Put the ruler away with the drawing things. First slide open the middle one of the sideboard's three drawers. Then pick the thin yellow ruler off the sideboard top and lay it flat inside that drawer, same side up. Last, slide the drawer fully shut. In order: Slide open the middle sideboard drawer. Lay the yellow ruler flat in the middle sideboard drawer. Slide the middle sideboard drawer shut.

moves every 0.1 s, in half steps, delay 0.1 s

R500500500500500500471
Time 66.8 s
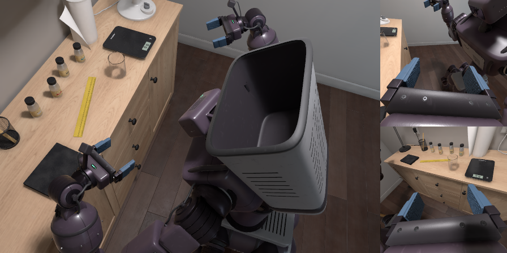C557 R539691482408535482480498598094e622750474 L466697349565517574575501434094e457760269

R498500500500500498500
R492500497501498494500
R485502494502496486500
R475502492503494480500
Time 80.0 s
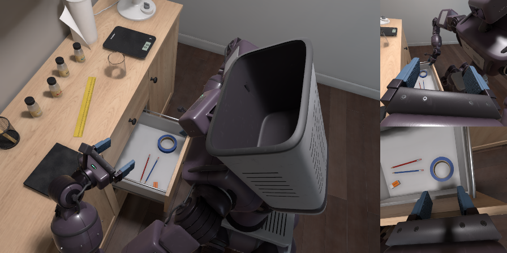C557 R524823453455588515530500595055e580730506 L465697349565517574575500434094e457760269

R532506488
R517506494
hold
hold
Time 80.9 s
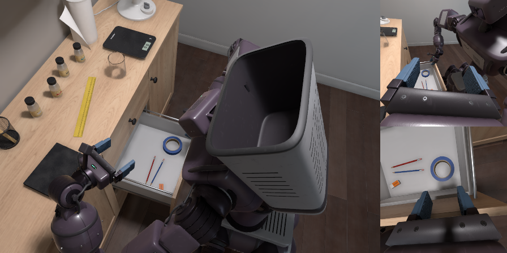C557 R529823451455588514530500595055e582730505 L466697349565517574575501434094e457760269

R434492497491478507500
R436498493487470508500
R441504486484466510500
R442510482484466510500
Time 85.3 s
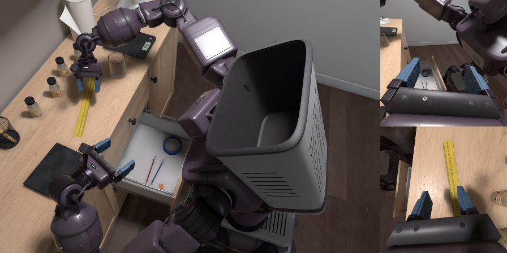C557 R419730434500582442400501501055e499672487 L466697349565517574575501434094e457760269

R483502504
hold
R500500500
hold
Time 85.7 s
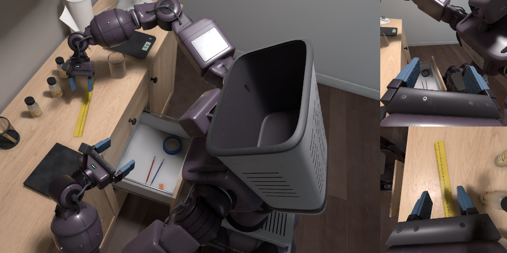C557 R414730434500582443400500501055e496673484 L466697349565517574575501434094e457760269

R500502500500500500494
R500508498
R501518494
R500536486
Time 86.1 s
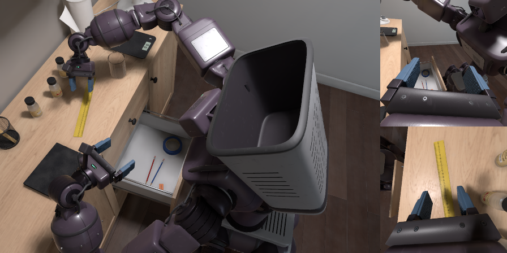C557 R414732434499582443400500501055e496673484 L466697349565517574575501434094e457760269

R501550480
R501554480
R502548484e487516494
R502540486e487512492
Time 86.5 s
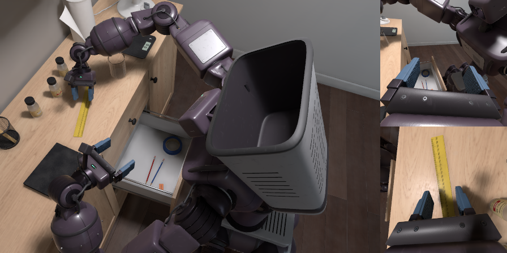C557 R414742430500582443400500501049e493678484 L465697349565517574575501434094e457760269

R499530490
R501524496
R500520498
R500514498
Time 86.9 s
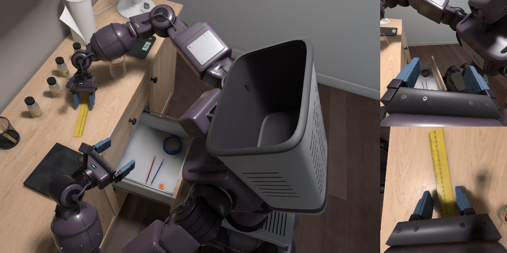C557 R415748428499582443400500501049e492680483 L466697349565517574575501434094e457760269

R500508498500500500460
R500508498500500500460
R500508498500500500460
hold
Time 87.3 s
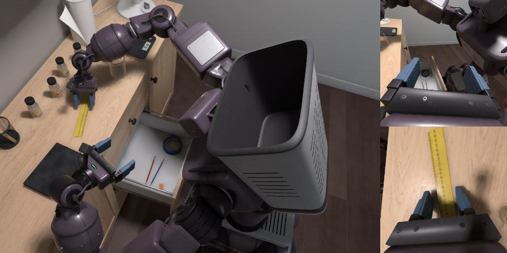C557 R415748428499582443400500501048e491681482 L466697349565517574575501434094e457760269

R498508498500500500460
R498508498498500500490
R498506498498500500490
R500498498500500500490
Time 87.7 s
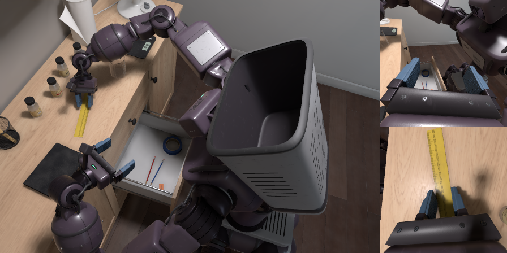C557 R415748428499582442400500501033e491681483 L466697349565517574575501434094e457760269

R502488498
R505466497
R506446497
R506452499
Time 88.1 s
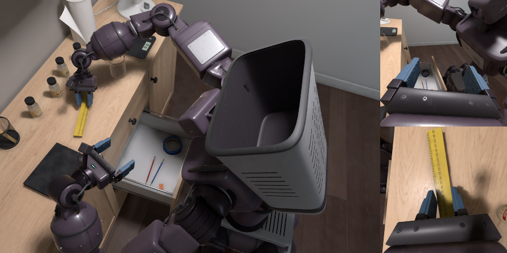C557 R415744428499582443400500501033e492679483 L466697349565517574575501434094e457760269

R504472499
R500488500
hold
hold
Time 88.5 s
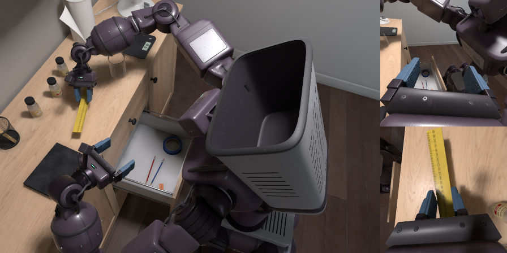C557 R416738428499582443400500501033e494676484 L465697349565517574575501434094e457760269

hold
R500502500
hold
R505498497e500492498
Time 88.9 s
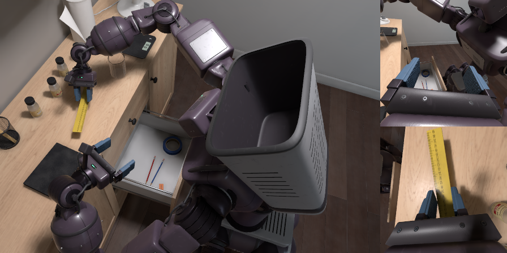C557 R416738428499582443400500501033e494676484 L466697349565517574575501434094e457760269

R511494493500498500500e504488501
R522490485e511486506
R538486475e519482511
R557478466500498500500e530474516
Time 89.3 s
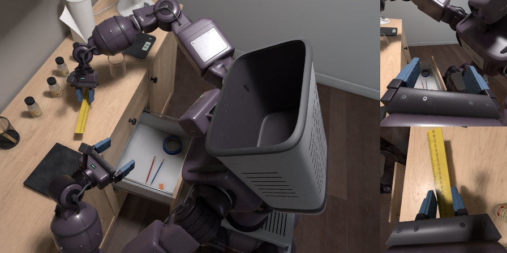C557 R419737425500582443400500500033e495674484 L465697349565517574575501434094e457760269

R578480458e541470522
R594484461e549468525
R604490466
R609496475500502498500
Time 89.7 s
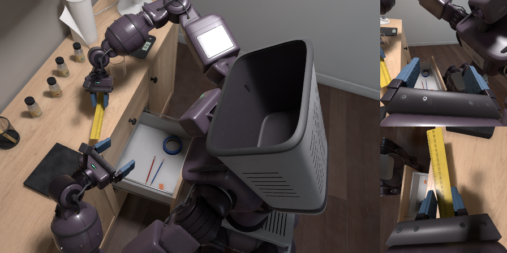C557 R437732417500582443400499499033e504667489 L466697349565517574575501434094e457760269

R611504485
R612510495499502496500e566496533
R609522503499500496500e567514538
R603536512500498498500
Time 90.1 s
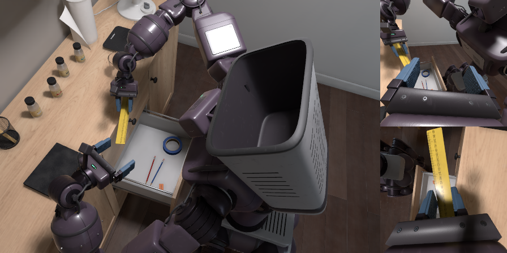C557 R460734414500582443400501501033e517664496 L466697349565517574575501434094e457760269

R596552523500496498500
R585562530500492500500
R574576533500490500500
R562588535500488500500
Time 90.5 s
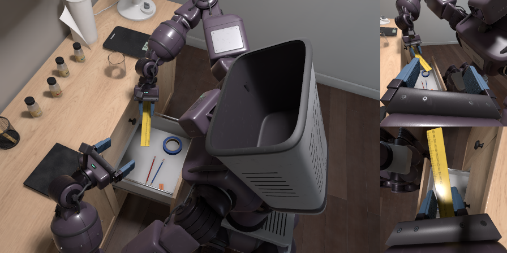C557 R480745420502582443400501497033e531671503 L466697349565517574575501434094e457760269

R552594535498488498500e516534512
R546596533499488496500e497528506
R540598530499488496500
R533602527499490496500
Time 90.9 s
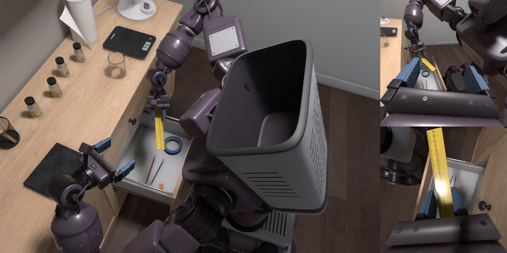C557 R491766427509581443401502488033e535678506 L466697349565517574575501434094e457760269

R527606524497494494500
R520606519495496493500e456552494
R511608512495500493500
R501608504495506493500
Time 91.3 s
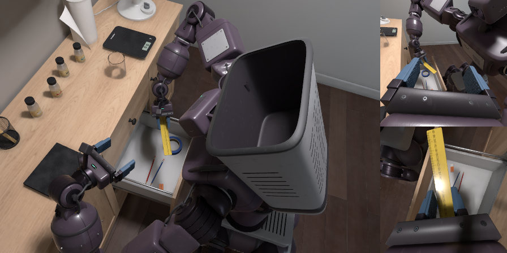C557 R496789431515579440402506483033e528689506 L466697349565517574575501434094e457760269

R492610497495510495500
R481608491496514499500
R471606488498520500500e471590480
R465606491498524502500e479590479
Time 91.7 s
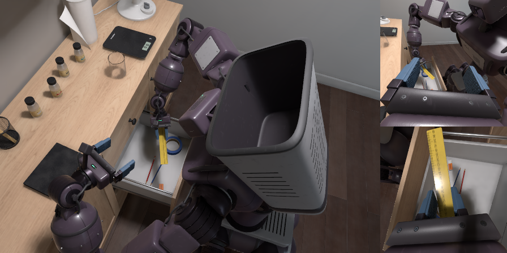C557 R494812430513576436401509491033e520707503 L466697349565517574575501434094e457760269

R460606495501528504500
R458604500505530507500
R458600508509532509500
R466592513511530508500
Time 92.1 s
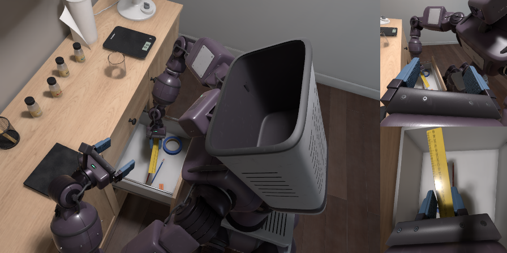C557 R486835429498577436401506511033e517726498 L466697349565517574575501434094e457760269

R472574514513526506500
R478552511511520506500
R487532506508512503500
R494518503506506501500
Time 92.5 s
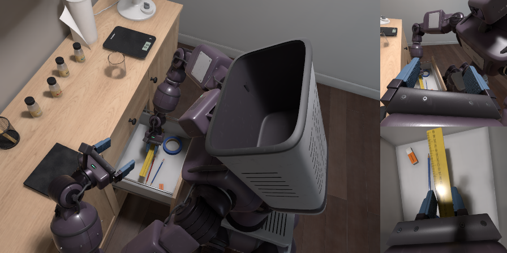C557 R481850432484581444404501528033e517738494 L466697349565517574575501434094e457760269

R496508501
hold
hold
hold
R494508501
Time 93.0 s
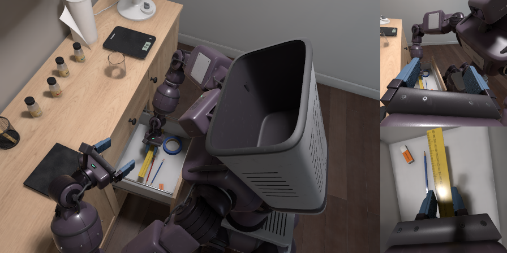C557 R480852432483582446405500530033e516739492 L466697349565517574575501434094e457760269

R489520505
R481538505
R473554508
R473558506500502502500
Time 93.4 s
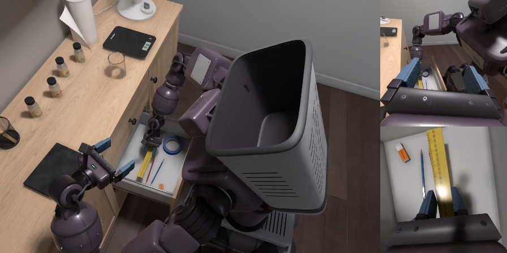C557 R478856433483582445405500530033e517744490 L466697349565517574575501434094e457760269

R479552507500502502500
R487540504
R492530503
R496524501
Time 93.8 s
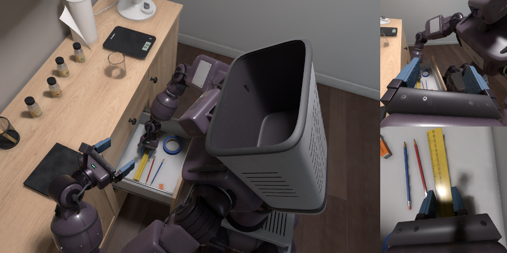C557 R473867434483582445405500530033e520755484 L466697349565517574575501434094e457760269

R500520500
hold
hold
hold
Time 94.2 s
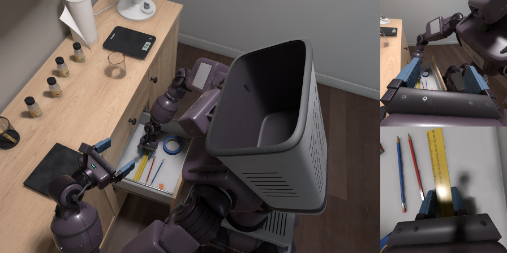C557 R473870434482582445405500531033e521759482 L466697349565517574575501434094e457760269

R500506498500500500515
hold
hold
hold
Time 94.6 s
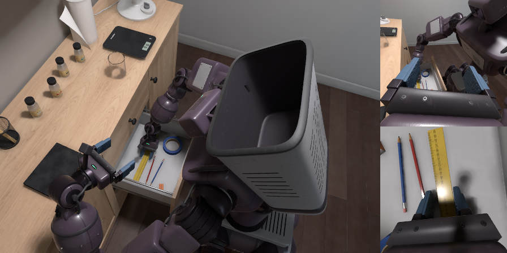C557 R473870434483582445405500531046e521759482 L466697349565517574575501434094e457760269

R498504500
R498494498
R500480498
R500460498496508499500
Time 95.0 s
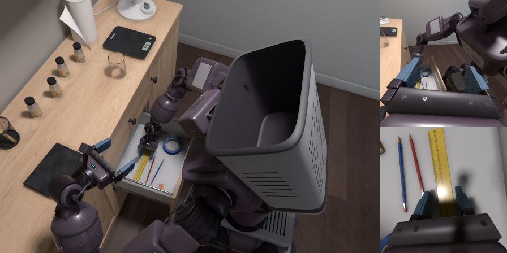C557 R473870434483582445405500531048e520758482 L465697349565517574575500434094e457760269

R504450499492518497500
R511454493489526490500
R514458490490530486500
R520456487493532481500
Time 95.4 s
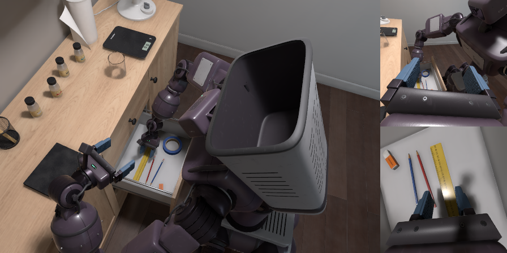C557 R474860433478580444410506544048e521751488 L466697349565517574575501434094e457760269

R528452488497532479500
R539442495502534484500
R552432503506534489500
R563424513509534495500e505420535
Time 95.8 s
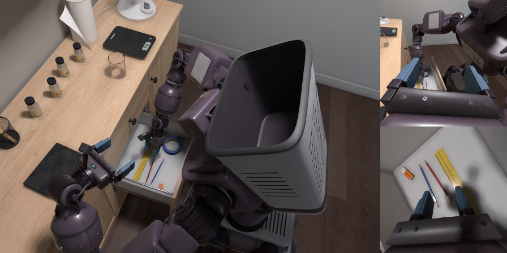C557 R481848431474582449426517565048e517739493 L466697349565517574575501434094e457760270

R568420518510532501500e535432541
R572420522509530505500e562444545
R571422528507530509500e582450546
R574424534505528511500
